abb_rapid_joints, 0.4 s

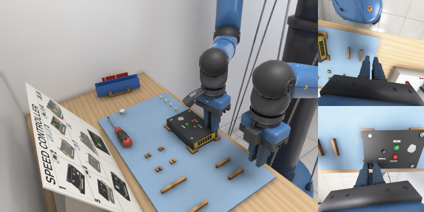R joints -39 2 103 0 -105 -150, 365 17 57, 0 0 -100, 16 -99 0, 15. L joints -1 -5 118 0 -113 0, 391 213 95, 0 0 -100, 1 100 0, 12. Torso joints 730. Camera 773 460 566, -37 -73 -57, -85 52 -10
T_ROB_R: MoveAbsJ [-39.2,2.4,102.8,0.0,-105.3,-150.2], vmax, fine, tool0;
T_ROB_R: g_MoveTo 15.2;
T_ROB_L: MoveAbsJ [-0.6,-5.2,118.1,-0.1,-112.9,0.1], vmax, fine, tool0;
T_ROB_L: g_MoveTo 11.9;
Set_torso [729.7];

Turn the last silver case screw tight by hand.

T_ROB_R: MoveAbsJ [-39.2,2.4,102.5,0.1,-105.2,-150.0], vmax, fine, tool0;
T_ROB_R: g_MoveTo 6.3;
T_ROB_L: MoveAbsJ [-0.5,-5.1,118.0,-0.1,-112.9,0.1], vmax, fine, tool0;
